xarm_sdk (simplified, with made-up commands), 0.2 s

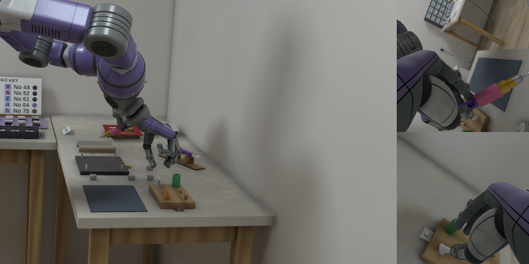R 510 15 88, 8 4 -100, 99 7 8, 22, tips 15 29 124, 24 65 126, 6 66 126, -10 40 66. L 431 155 163, 32 -34 -89, 49 86 -15, 7, tips 15 -36 123, 25 -57 126, 7 -58 125, -10 -42 56. Base. Camera 217 -1682 528, 22 96 -20, 97 -21 8
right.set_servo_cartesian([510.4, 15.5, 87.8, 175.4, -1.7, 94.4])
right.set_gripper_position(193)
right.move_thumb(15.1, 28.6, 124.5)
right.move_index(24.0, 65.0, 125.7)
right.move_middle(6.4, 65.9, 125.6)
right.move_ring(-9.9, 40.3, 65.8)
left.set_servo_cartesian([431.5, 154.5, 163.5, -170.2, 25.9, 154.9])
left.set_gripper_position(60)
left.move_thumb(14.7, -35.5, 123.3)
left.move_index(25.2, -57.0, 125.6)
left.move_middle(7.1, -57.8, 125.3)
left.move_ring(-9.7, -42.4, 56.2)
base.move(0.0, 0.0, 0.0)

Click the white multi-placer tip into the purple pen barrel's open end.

right.set_servo_cartesian([508.2, 17.8, 78.7, 176.0, 0.3, 90.9])
right.set_gripper_position(195)
right.move_thumb(15.2, 29.2, 124.6)
right.move_index(24.0, 64.9, 125.8)
right.move_middle(6.2, 66.1, 125.4)
right.move_ring(-9.9, 39.9, 65.6)
left.set_servo_cartesian([427.7, 163.2, 168.7, -180.7, 29.5, 142.0])
left.set_gripper_position(0)
left.move_thumb(23.1, -79.4, 95.4)
left.move_index(18.0, -31.7, 112.4)
left.move_middle(4.1, -33.5, 110.0)
base.move(0.0, -0.1, 0.0)
